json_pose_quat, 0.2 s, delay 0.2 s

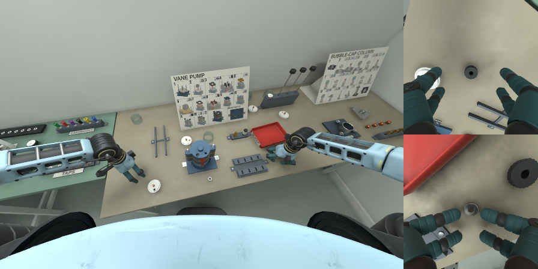R 394 -391 783, 0 0 -100, -31 -95 0, 24, tips 19 -20 109, 19 20 109, -19 20 109, -19 -20 109. L 321 307 849, 0 0 -100, 75 66 0, 89, tips 18 53 131, 19 -52 131, -19 -52 131, -19 52 132. Base. Head 0 57. Camera 123 0 1447, 54 0 -84, 0 -100 0
{"right": {"position": [0.394, -0.391, 0.783], "rotation": [0.001, 0.988, -0.155, -0.002], "gripper": 0.024, "thumb": [0.019, -0.020, 0.109], "index": [0.019, 0.020, 0.109], "middle": [-0.019, 0.020, 0.109], "ring": [-0.019, -0.020, 0.109]}, "left": {"position": [0.321, 0.307, 0.849], "rotation": [0.002, 0.412, 0.911, -0.001], "gripper": 0.089, "thumb": [0.018, 0.053, 0.131], "index": [0.019, -0.052, 0.131], "middle": [-0.019, -0.052, 0.131], "ring": [-0.019, 0.052, 0.132]}, "base": [0.000, 0.000, 0.000], "head": [-0.001, 0.995]}

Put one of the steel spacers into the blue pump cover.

{"right": {"position": [0.393, -0.392, 0.778], "rotation": [0.002, 0.988, -0.155, 0.000], "gripper": 0.023, "thumb": [0.019, -0.018, 0.109], "index": [0.019, 0.017, 0.109], "middle": [-0.019, 0.018, 0.109], "ring": [-0.019, -0.018, 0.109]}, "left": {"index": [0.019, -0.053, 0.131], "ring": [-0.019, 0.052, 0.131]}, "head": [-0.003, 0.996]}
